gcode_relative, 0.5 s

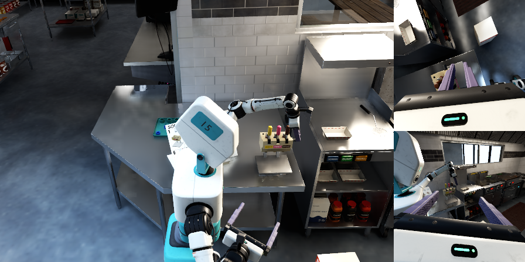R 274 -287 442, 43 90 -7, 87 -43 -23, 128. L 552 399 309, 28 16 -94, -15 -97 -21, 27. Base. Camera 138 -1139 1397, -7 82 -56, 100 6 -4

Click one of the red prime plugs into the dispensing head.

T2 G91 G1 X0.4 Y-0.1 Z-0.2
M100 (base) -152.3 14.0 -10.7
